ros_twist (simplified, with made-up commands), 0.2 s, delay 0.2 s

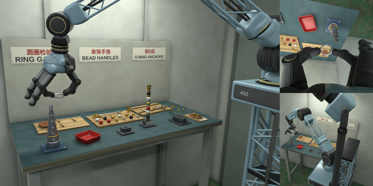R 812 -409 1028, 3 -20 -98, 99 17 0, 33, tips 0 -30 158, 30 106 171, 0 27 160, -30 106 171. Base. Camera 974 553 1257, -47 -86 -22, -88 48 3

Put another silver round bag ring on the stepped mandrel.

twist: {linear: {x: 0.035, y: 0.022, z: -0.021}, angular: {x: 0.00, y: 0.00, z: 0.00}}
gripper: {position: 0.019}
thumb: {thumb_x: 0.000, thumb_y: 0.000, thumb_z: 0.000}
index: {index_x: 0.000, index_y: 0.000, index_z: 0.000}
middle: {middle_x: 0.000, middle_y: 0.000, middle_z: 0.000}
ring: {ring_x: 0.000, ring_y: 0.000, ring_z: 0.000}
cmd_vel: {linear: {x: 0.000, y: 0.000}, angular: {z: 0.00}}
